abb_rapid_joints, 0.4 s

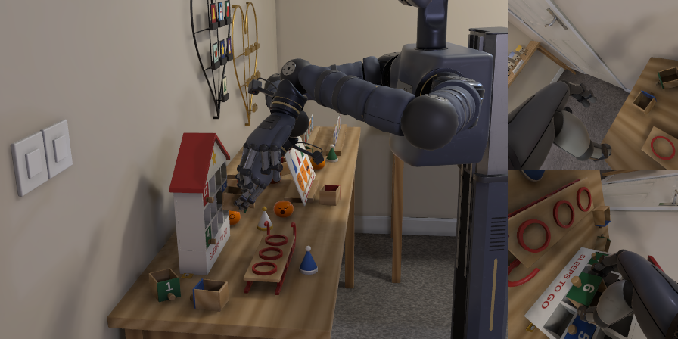R joints 83 12 -95 105 38 -72 10, 530 68 143, 60 -34 -73, 27 94 -21, 46, tips 16 15 124, 24 77 125, 6 75 125, -10 43 55, -22 42 51. L joints 100 65 -86 119 63 -103 93, 501 339 269, 0 0 -100, -71 -71 0, 72, tips 15 -3 124, 24 -90 125, 7 -90 125, -10 -40 66, -21 -39 59. Torso joints 642. Base. Camera 593 1575 667, -6 -96 -29, -100 7 -4
T_ROB_R: MoveAbsJ [83.4,12.2,-95.2,104.9,38.0,-71.6,10.5], vmax, fine, tool0;
T_ROB_R: g_MoveTo 46.4;
T_ROB_R: Set_thumb [15.5,14.9,124.5];
T_ROB_R: Set_index [23.6,77.2,125.5];
T_ROB_R: Set_middle [6.5,75.4,125.5];
T_ROB_R: Set_ring [-10.1,42.7,55.5];
T_ROB_R: Set_little [-22.1,41.7,50.6];
T_ROB_L: MoveAbsJ [100.2,64.8,-86.5,119.0,62.6,-103.2,92.8], vmax, fine, tool0;
T_ROB_L: g_MoveTo 71.7;
T_ROB_L: Set_thumb [14.7,-3.3,124.2];
T_ROB_L: Set_index [24.0,-90.3,125.4];
T_ROB_L: Set_middle [6.6,-89.8,125.2];
T_ROB_L: Set_ring [-9.8,-40.3,65.9];
T_ROB_L: Set_little [-21.1,-39.5,59.5];
Set_torso [642.5];
Set_base [0.0,0.0,0.0];

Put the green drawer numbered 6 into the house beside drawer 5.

T_ROB_R: MoveAbsJ [82.6,13.2,-95.1,103.6,36.4,-68.9,10.0], vmax, fine, tool0;
T_ROB_R: g_MoveTo 31.5;
T_ROB_R: Set_thumb [16.0,32.8,121.5];
T_ROB_R: Set_index [22.7,67.9,124.2];
T_ROB_R: Set_middle [6.0,66.1,123.2];
T_ROB_R: Set_ring [-10.5,42.2,56.0];
T_ROB_R: Set_little [-21.7,41.7,50.5];
T_ROB_L: Set_thumb [14.8,-3.0,124.3];
T_ROB_L: Set_middle [6.6,-89.9,125.2];
T_ROB_L: Set_ring [-9.9,-40.2,65.6];
T_ROB_L: Set_little [-20.8,-39.5,59.5];
Set_base [-0.1,0.0,0.0];
